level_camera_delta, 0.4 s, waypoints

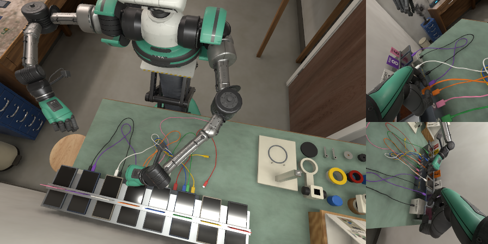R -456 674 287, -22 92 -31, 80 -1 -60, 15, tips 17 26 106, 18 68 108, 6 43 74, -10 40 66, -22 39 60. L -180 789 124, -1 100 -1, 98 1 -20, 2, tips 18 -34 106, 18 -58 108, 6 -45 63, -10 -42 56, -22 -42 51. Base. Camera 909, 0 91 42, 100 0 0

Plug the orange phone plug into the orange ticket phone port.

R500500500500500500501t501500500i500500500m500500500r500500499l501500500 L499501495500500500498t501489494i502510494m500500500r500500500l501500500 B500500500
